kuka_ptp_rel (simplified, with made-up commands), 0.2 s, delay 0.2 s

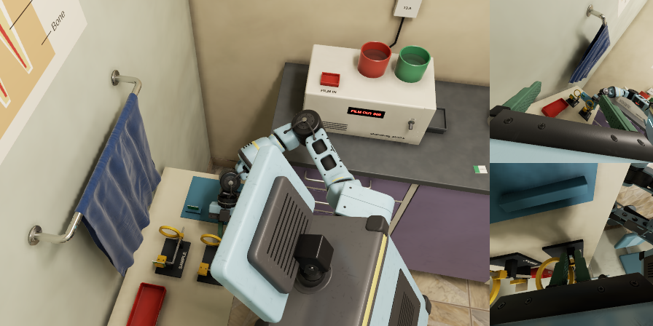R joints 122 57 -113 108 -49 47 104, 446 -162 39, -15 69 -71, -98 -21 0, 14. L joints 34 51 48 113 -61 78 -15, 423 435 338, 65 -76 -7, -71 -64 29, 110. Torso joints 357. Base. Camera 114 406 1426, 23 -52 -82, -93 -37 -2

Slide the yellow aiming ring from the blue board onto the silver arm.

R: PTP_REL {A1 0.09, A2 0.05, A3 -0.13, A4 0.21, A5 -0.24, A6 -0.22, A7 0.29}
R: GRIP(53.6)
L: PTP_REL {A1 0.01, A2 0.01, A3 -0.05, A4 -0.03, A5 -0.01, A6 -0.02, A7 -0.02}
